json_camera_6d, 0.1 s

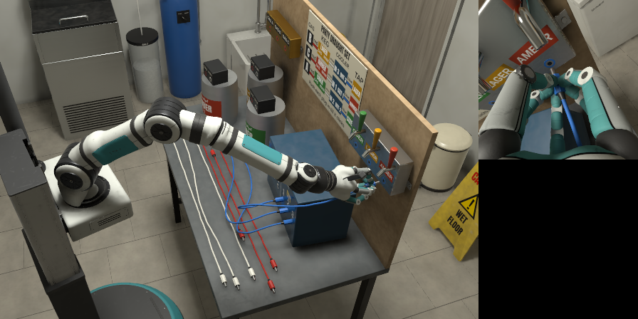R 392 79 1493, 86 11 50, -39 75 52, 14, tips 0 -14 141, 12 -4 142, 11 11 142, -11 11 142, -12 -4 141. Base. Camera 1452, 0 -74 -68
{"arm": {"position": [0.392, 0.079, 1.493], "rotation": [0.317, 0.647, -0.693, -0.395, 0.755, 0.524], "gripper": 0.014, "thumb": [0.000, -0.014, 0.141], "index": [0.012, -0.004, 0.142], "middle": [0.011, 0.011, 0.142], "ring": [-0.011, 0.011, 0.142], "little": [-0.012, -0.004, 0.141]}, "base": [0.000, 0.000, 0.000]}

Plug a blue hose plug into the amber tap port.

{"arm": {"position": [0.392, 0.079, 1.494], "rotation": [0.318, 0.646, -0.694, -0.394, 0.755, 0.524], "gripper": 0.012, "thumb": [0.000, -0.003, 0.134], "index": [-0.018, 0.007, 0.113], "middle": [-0.015, -0.009, 0.116], "ring": [0.019, -0.010, 0.111], "little": [0.016, 0.004, 0.116]}, "base": [0.000, 0.000, 0.000]}
